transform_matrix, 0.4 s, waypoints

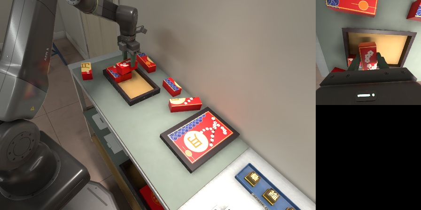R 658 125 118, 0 0 -100, -17 -99 0, 48. Camera 54 -410 668, 60 33 -73, 57 -82 9
matrix: 0.986 -0.169 -0.002 0.658 -0.169 -0.986 -0.004 0.125 -0.002 0.004 -1.000 0.118; gripper: 0.048

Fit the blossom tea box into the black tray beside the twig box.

matrix: 0.952 -0.306 0.005 0.699 -0.306 -0.952 -0.001 0.176 0.005 -0.001 -1.000 0.114; gripper: 0.045
